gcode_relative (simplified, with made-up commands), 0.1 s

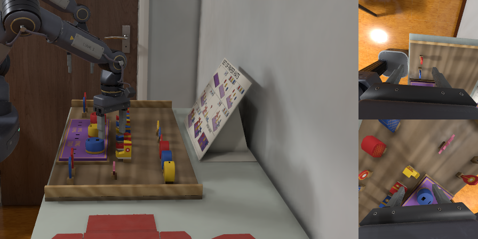R 500 -167 106, 1 0 -100, -73 -68 0, 74. L 372 365 184, 0 0 -100, 100 0 0, 74. Base. Camera 515 -1694 631, 12 95 -30, 99 -11 4

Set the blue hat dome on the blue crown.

T1 G91 G1 X23.6 Y-13.8 Z0.7 A0.3 B0.3 C-6.9 S73.7
